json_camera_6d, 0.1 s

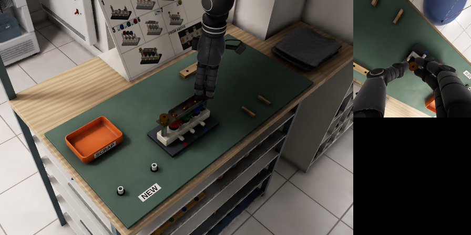R 83 -83 999, -4 72 69, -21 67 -71, 11, tips 0 -18 176, 15 15 177, -15 16 177. Base. Camera 785, 4 -69 -72
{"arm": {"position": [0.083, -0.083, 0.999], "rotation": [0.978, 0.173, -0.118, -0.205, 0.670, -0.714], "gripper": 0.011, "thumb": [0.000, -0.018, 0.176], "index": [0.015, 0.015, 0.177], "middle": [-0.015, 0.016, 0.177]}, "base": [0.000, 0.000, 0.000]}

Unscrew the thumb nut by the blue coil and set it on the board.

{"arm": {"position": [0.081, -0.083, 0.998], "rotation": [0.971, -0.146, 0.188, 0.236, 0.674, -0.700], "gripper": 0.000, "thumb": [0.000, 0.000, 0.168], "index": [0.015, 0.003, 0.172], "middle": [-0.015, 0.003, 0.172]}, "base": [0.000, 0.000, 0.000]}
